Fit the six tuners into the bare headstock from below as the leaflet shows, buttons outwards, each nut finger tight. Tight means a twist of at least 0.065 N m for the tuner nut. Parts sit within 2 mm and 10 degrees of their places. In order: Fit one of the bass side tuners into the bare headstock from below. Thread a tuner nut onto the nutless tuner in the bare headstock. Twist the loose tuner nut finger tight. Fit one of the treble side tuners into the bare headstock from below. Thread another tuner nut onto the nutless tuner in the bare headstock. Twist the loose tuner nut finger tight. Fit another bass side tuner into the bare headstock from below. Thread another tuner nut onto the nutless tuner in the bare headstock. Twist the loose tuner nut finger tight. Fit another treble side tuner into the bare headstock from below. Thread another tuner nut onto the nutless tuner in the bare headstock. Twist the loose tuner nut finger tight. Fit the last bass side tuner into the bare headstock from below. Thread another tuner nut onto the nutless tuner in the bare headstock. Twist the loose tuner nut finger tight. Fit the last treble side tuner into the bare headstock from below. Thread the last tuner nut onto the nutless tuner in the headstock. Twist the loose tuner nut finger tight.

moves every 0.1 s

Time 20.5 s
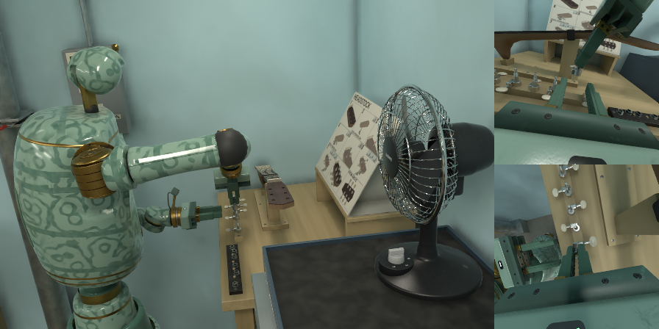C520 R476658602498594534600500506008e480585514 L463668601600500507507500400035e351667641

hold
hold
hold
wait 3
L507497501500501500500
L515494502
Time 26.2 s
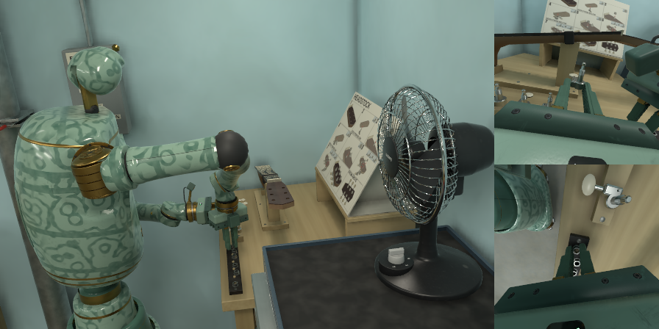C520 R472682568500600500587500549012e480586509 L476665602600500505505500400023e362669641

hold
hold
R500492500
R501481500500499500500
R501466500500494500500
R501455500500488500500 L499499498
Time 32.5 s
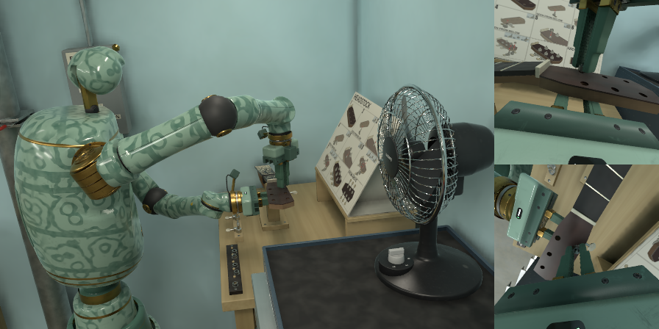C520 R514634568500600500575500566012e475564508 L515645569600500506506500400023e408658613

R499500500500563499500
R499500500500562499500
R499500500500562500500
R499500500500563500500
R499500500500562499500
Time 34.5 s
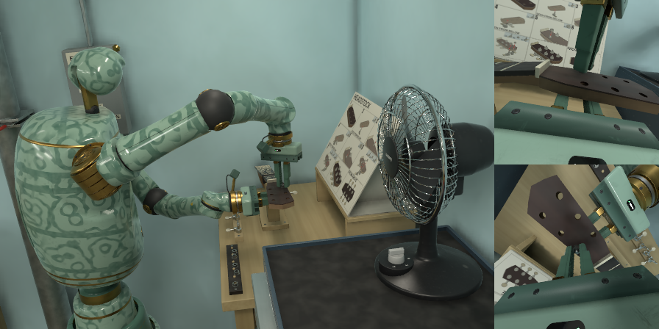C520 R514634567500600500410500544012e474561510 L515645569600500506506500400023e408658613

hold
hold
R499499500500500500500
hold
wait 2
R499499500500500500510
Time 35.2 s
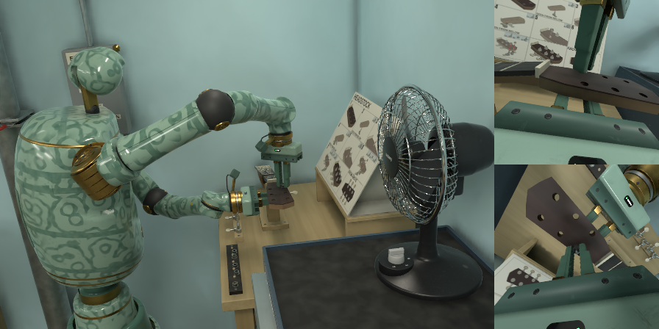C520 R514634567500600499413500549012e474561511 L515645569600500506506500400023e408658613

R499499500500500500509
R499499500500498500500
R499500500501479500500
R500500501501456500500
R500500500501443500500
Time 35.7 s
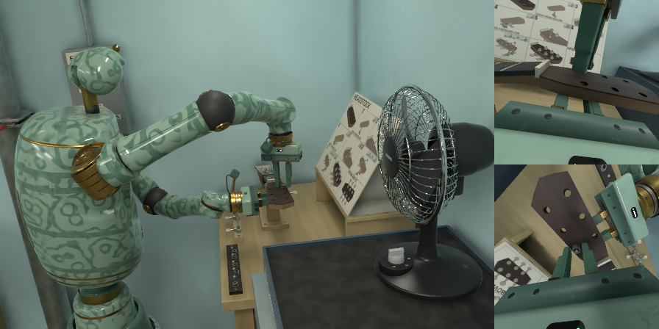C520 R515634568500600500402500521021e474562510 L515645569600500506506500400023e408658613

R499500500500440500500
R499499500500440500500
R499499500501440501500
R499499499501439501500
R499499499500439500500
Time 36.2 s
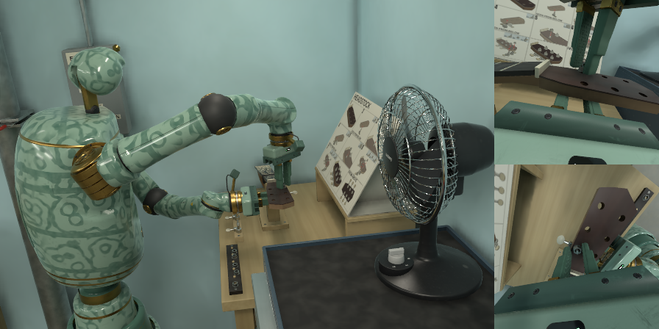C520 R515634568499600500435500424021e475563509 L515645569600500506506500400023e408658613

R499499500500439500500
R499499501501439500500
R499499500501439500500
R499499499501440500500
R499499500500440500500
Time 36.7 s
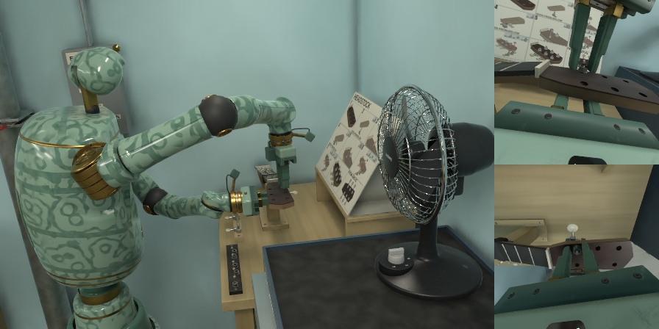C520 R515634568500600500538500408021e476564509 L515645569600500506506500400023e408658613

R499499500500440500500
R499499500500439501500
R499499499501439501500
R499499500501439500500e500499500
R499499500501439500500
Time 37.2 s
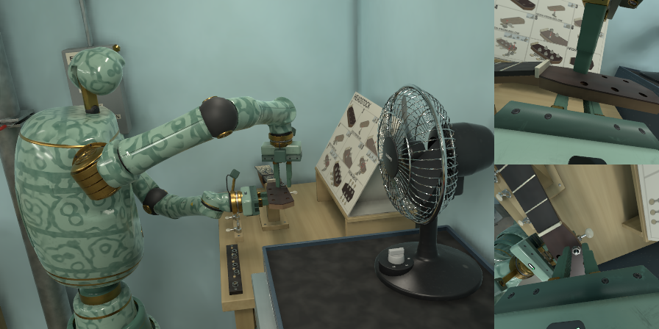C520 R515634568500600500600500491021e476565508 L515645569600500506506500400023e408658613

R499499500500440500500
R499499500500440501500
R499499500500440501500
R499499500501439500500
R499499500501439500500
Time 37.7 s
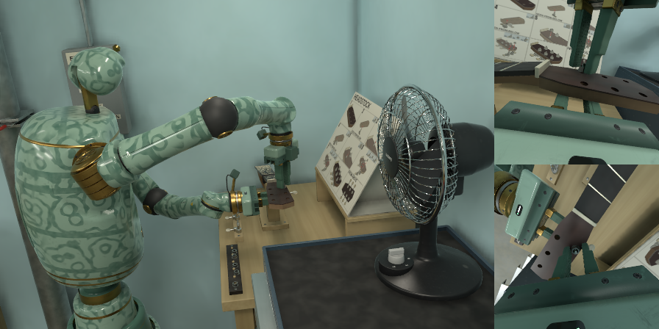C520 R515634568500600500554500584021e476565508 L515645569600500506506500400023e408658613

R499499500500441500500
R499499500500459500500
R499499500500482500479
hold
hold
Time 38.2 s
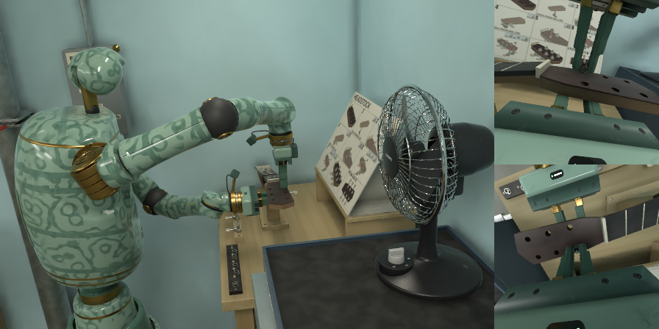C520 R515634568500600500498500600012e476565508 L515645569600500507507500400023e408658613

hold
R499499500500502500500
R499499500500520500500
R499499500500543500500
R499499500500557500500e499497502
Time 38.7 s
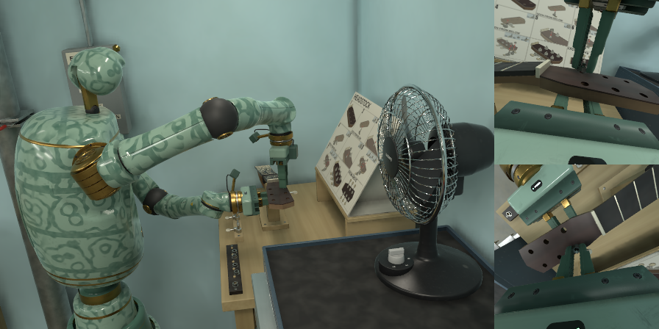C520 R515634568500600500537500593012e476565508 L515645569600500507507500400023e408658613

R499499501500560499500
R499499501500560499500
R499499501500560499500
R499499501500560500500
R499499501500561499500
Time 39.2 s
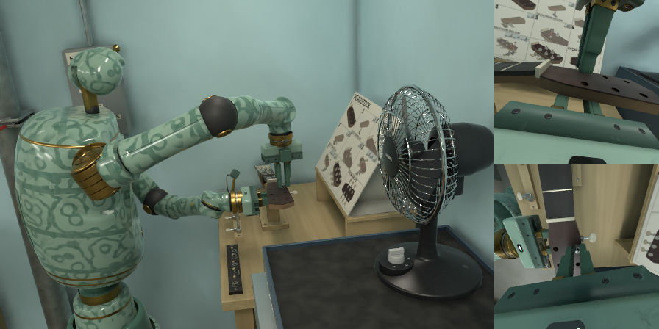C520 R515634567499600500599501510012e476564509 L515645569600500507507500400023e408658613

R500499501500561499500
R500499501500560499500
R500499501500561499500
R500499501500561499500e499496503
R500499501500561499500
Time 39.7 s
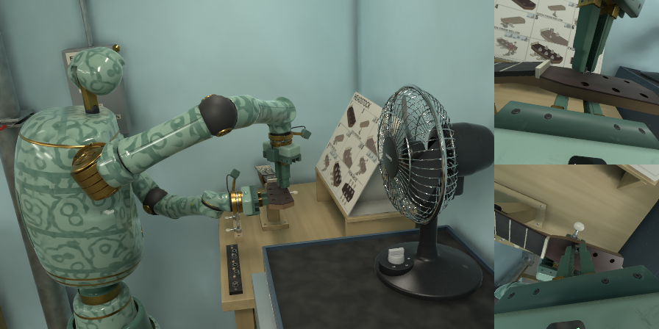C520 R514634568499600500555500416012e475564509 L516645569600501507507500400023e408658613

R500499501500560499500
R500499501500560499500
R500499500500560499500
R500499500499561499500
R500499500499561499500
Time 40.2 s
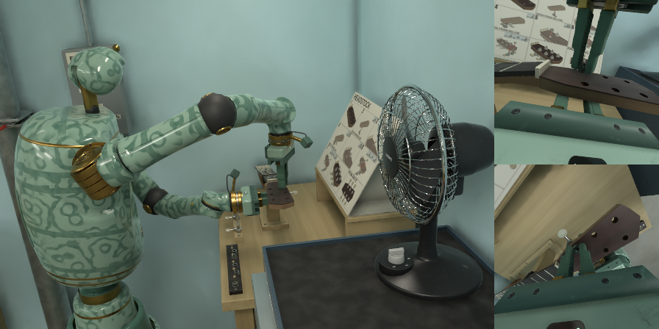C520 R514634568500600500451500413012e475563509 L516645569600500506506500400023e408658613

R500500500500561499500
R500500500500561499500
R500500500500561500500
R500500500499560500500
R500500500499561499500e498496503
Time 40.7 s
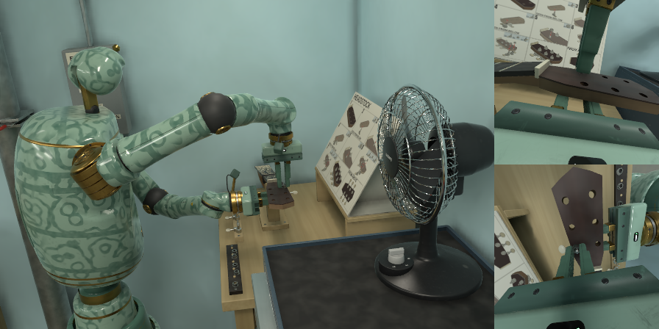C520 R515634568499600500400500503012e475563510 L516645569600500506506500400023e408658613

R499500500499559499500
R499500500500541499500
R499500500500518500500
hold
hold
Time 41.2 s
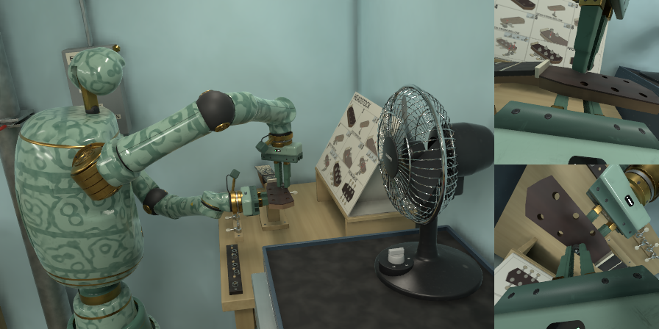C520 R515634568500600500413500549012e474562510 L515645569600500506506500400023e408658613

R499499500500500500510
R499499500500500500509
hold
hold
R499499500501491500500
R499500500501468500500
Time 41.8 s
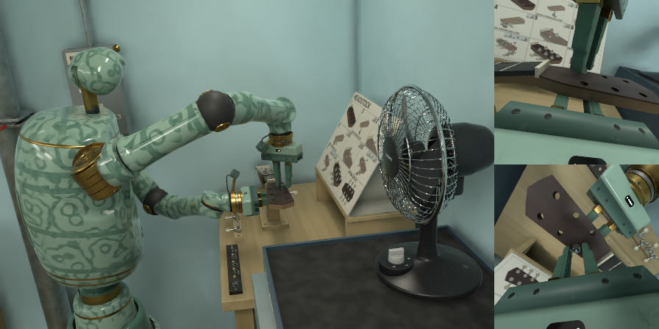C520 R515634568500600500411500545021e474562510 L515645569600500506506500400023e408658613

R499500500500449500500
R499499500500441500500
R499499500501439500500
R499499499501439500500
R499499499500439500500
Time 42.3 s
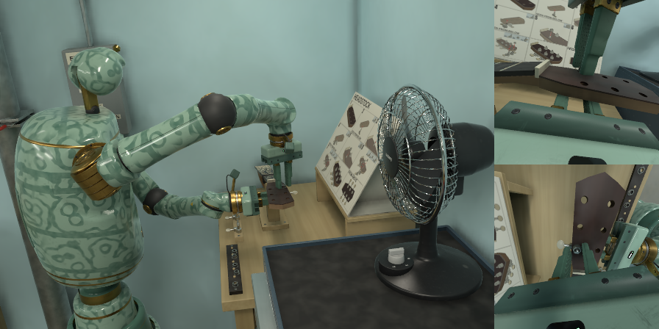C520 R515635568500600500414500449021e475563509 L515645569600500506506500400023e408658613

R499499500500439500500
R499499501500439501500
R499499500500440500500
R499499500501439500500
R499499500501440500500
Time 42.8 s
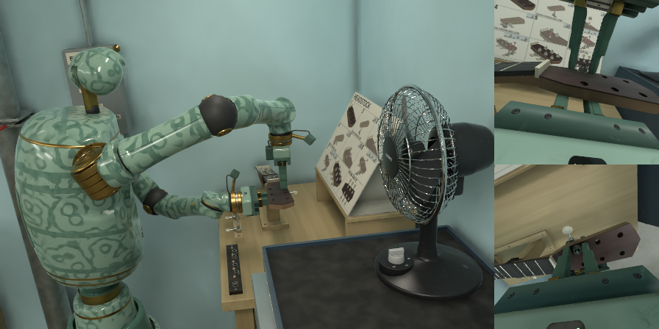C520 R515634568500600500506500400021e475564509 L515645569600500506506500400023e408658613

R499499500501440501500
R499499500500440501500e499498502
R499499499500439500500
R499499500501439500500
R499500500501439500500
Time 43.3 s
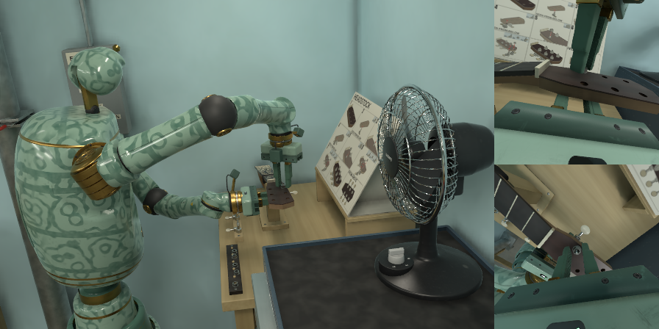C520 R515634568500600500592500460021e475564509 L515645569600500506506500400023e408658613

R499499500501440500500
R499499500500439500500
R499499499500439501500
R499499500500440501500
R499499500501440500500
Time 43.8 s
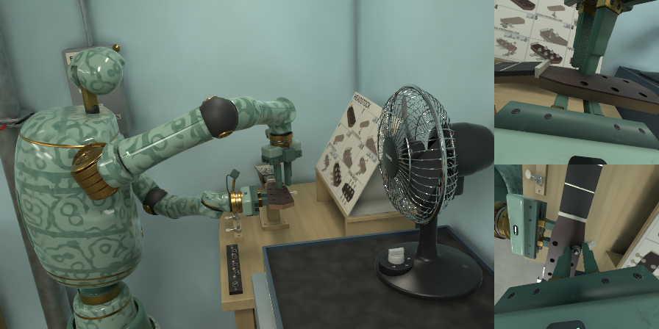C520 R515635568500600500579500562021e476565508 L515645569600500506506500400023e408658613

R499499500501439500500
R499499500500439501500
R499499500500448500500
R499499500500470500500
R499499499500490500479
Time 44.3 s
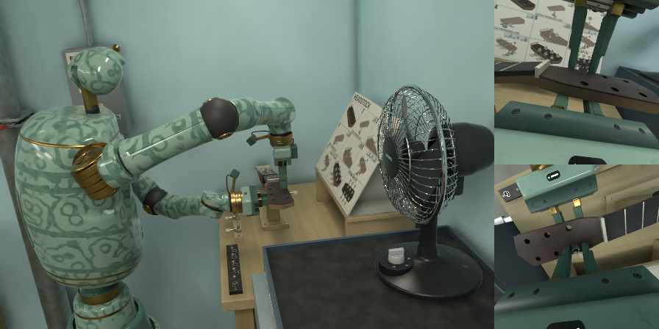C520 R515634568500600500499500600021e476566508 L515645569600500506506500400023e408658613

hold
hold
hold
R499500500500510500500
R499500501500532500500
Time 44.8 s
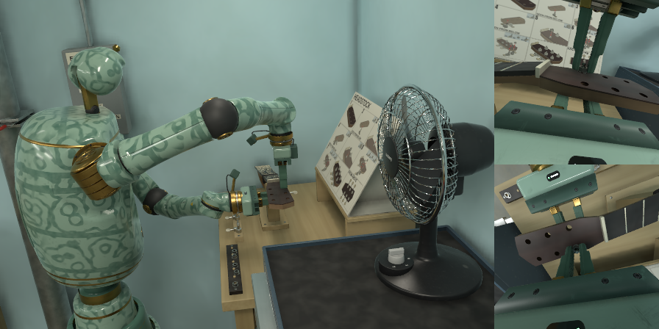C520 R515634568500600500508500600012e476565508 L515645569600500507507500400023e408658613

R499500501500552499500e499497502
R499500501500561499500
R499500501500562499500
R499500501500562500500
R499500501500562499500
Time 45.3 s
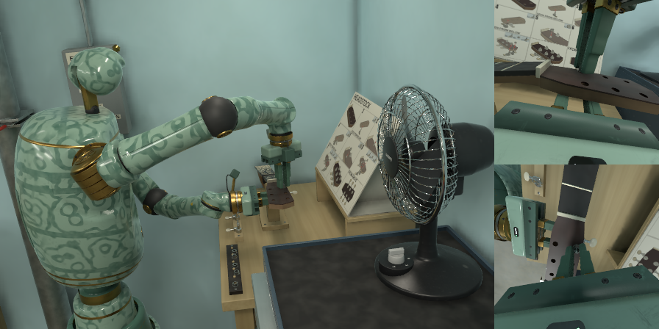C520 R515634567500600500592501540012e476565509 L515645569600500507507500400023e408658613

R500500501500562499500
R500500501500562499500
R500500501500562499500
R500500501500562499500
R500500501500562499500e499497502
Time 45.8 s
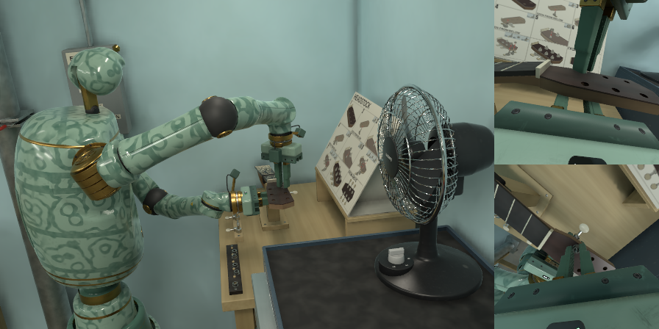C520 R514634567500600499583500444012e476565509 L515645569600500507507500400023e408658613

R500500501500562499500
R500500501500563499500
R500500501500562499500
R500500500500562499500
R500500500499561499500
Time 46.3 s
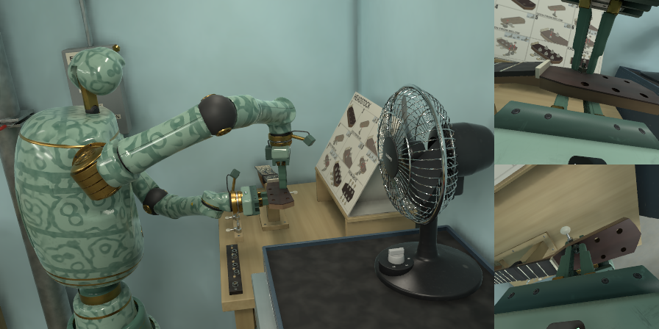C520 R514635568500600500476500403012e475564509 L516645569600500506506500400023e408658613

R500500500499562499500
R500500500500562499500
R500500500500563499500e499496503
R500500500500563499500
R500500500499562499500
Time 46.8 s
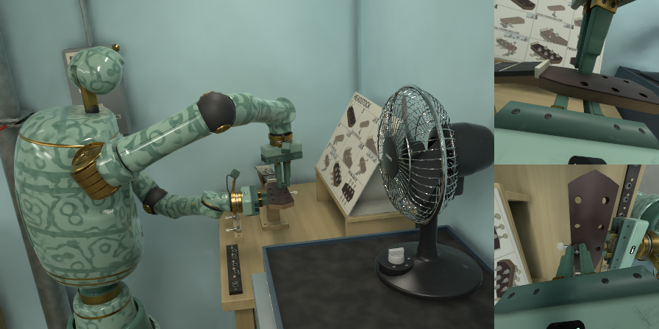C520 R515635568500600500402500479012e475562510 L516645569600500506506500400023e408658613

R500500500500552500500
R500500500500530500500
hold
hold
R499500500500500499510
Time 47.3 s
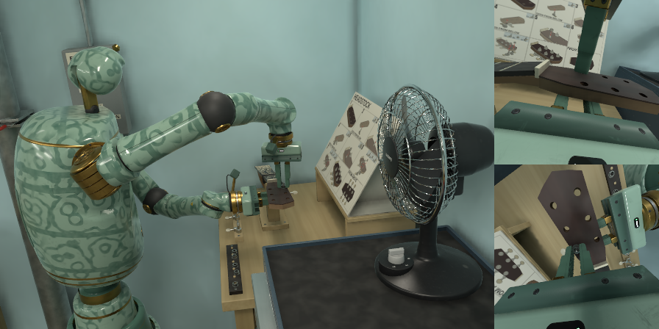C520 R515635568500600500401500516013e475562510 L515645569600500506506500400023e408658613

R499500500500500499509
R499499500500498500500
R499499500500481500500
R499499500501459500500
R499499500501445501500
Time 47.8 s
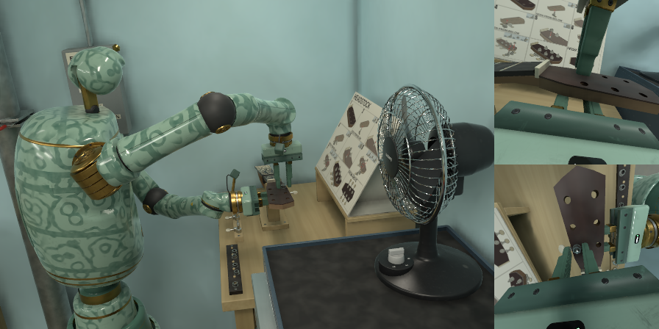C520 R515635568500600500402500479021e475562510 L515645569600500506506500400023e408658613

R499499500500442501500
R499499500500441500500
R499499500501442500500
R499499500501441500500
R499499500500441500500
